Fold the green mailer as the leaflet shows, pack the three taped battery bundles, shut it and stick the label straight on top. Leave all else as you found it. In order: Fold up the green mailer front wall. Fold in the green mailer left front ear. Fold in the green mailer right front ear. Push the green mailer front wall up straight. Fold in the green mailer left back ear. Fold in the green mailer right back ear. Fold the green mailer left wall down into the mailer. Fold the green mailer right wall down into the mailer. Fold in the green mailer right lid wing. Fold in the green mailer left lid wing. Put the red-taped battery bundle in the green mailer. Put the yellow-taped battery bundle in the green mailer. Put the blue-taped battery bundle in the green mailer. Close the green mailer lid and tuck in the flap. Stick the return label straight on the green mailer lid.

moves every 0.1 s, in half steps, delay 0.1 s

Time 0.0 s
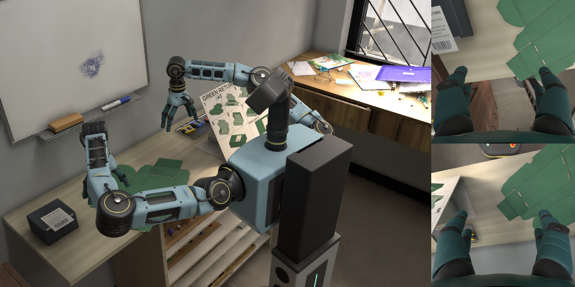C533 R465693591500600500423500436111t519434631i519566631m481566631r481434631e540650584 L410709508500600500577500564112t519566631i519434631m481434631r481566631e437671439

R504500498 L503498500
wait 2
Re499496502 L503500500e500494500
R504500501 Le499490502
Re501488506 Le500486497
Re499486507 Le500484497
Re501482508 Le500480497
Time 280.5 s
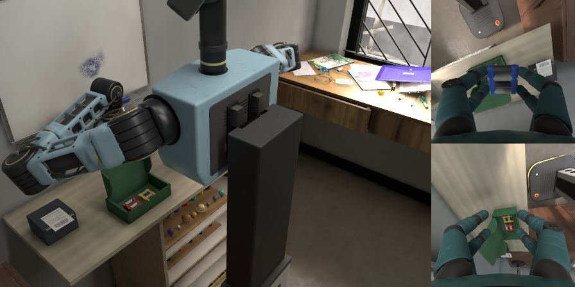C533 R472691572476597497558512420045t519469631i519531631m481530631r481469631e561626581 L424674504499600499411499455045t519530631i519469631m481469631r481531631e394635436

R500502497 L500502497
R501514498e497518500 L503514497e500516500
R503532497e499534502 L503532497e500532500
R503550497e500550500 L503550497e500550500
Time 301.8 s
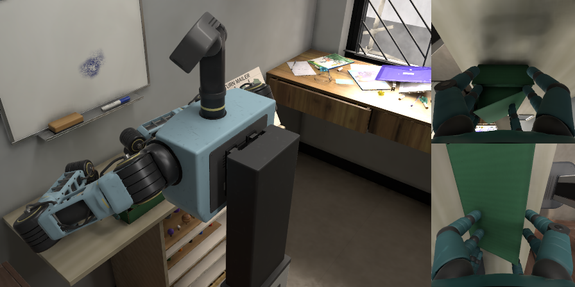C533 R429730532495600504577506436069t519457631i519542631m481543631r481457631e495666571 L409735516525592530423500564076t519546631i519454631m481454631r481544631e396668425

R528502479495500496500t500508500i500491500m500492500r500512500 Lm500504501
R527502481 Lr500501501
Rt500505500i500497499r500509500
Rt500502500i500501499m500499499r500504500
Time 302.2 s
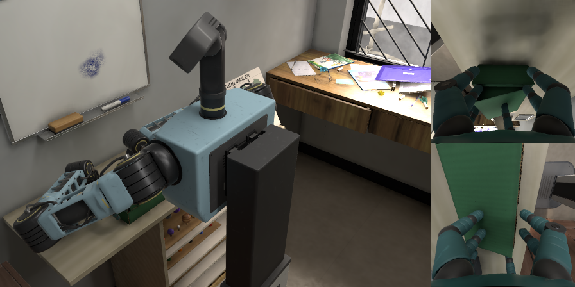C533 R432730529496600503577505436056t519462631i519534631m481536631r481462631e497667572 L409735515525592530423500564076t519546631i519454631m481455631r481545631e396668424

Rt500500501i500503500m500502499r500501500 Lr500501500
Rt500499500i500504500r500500501 Lm500503500r500502500
Rm500503500r500499500 Lm500502500
Rt500499500i500503500m500503500
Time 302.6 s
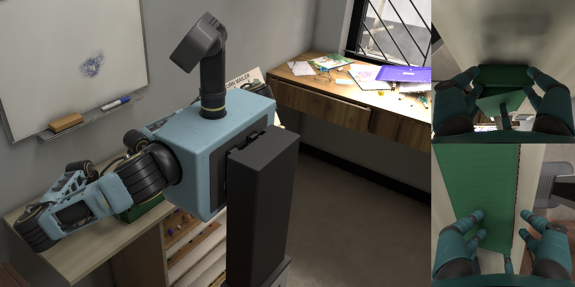C533 R433730529496600503577505436059t519461631i519536631m481537631r481461631e497667572 L409735515525592530423500564076t519546631i519454631m481455631r481545631e396668425

Ri500503500r500499500 L500500497496500505500r500502500
Rm500502500 L493482489492500506500
R502504501495502493500 L485464480485500511500m500501501r500502500
R499508502489502485500t500499500 L477452471482500516500m500499500
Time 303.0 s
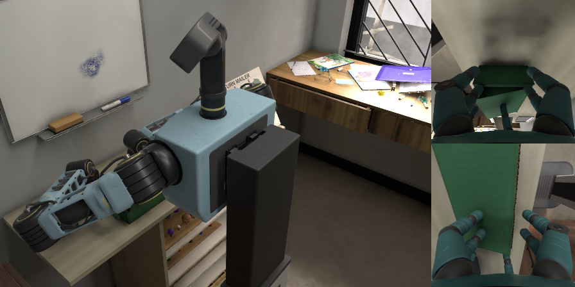C533 R433731529496600503577504436063t519460631i519539631m481539631r481461631e497667572 L408734515523593527423500564076t519546631i519454631m481456631r481546631e396668425

R499514502485502480500m500501500 L474448465478500520500m500498500r500500499
R499516502484500479500r500499500 L472450461475502521500m500498500r500499500
R499514502486500483500 L476460467476502519500m500498500
Ri500501500 L484474479
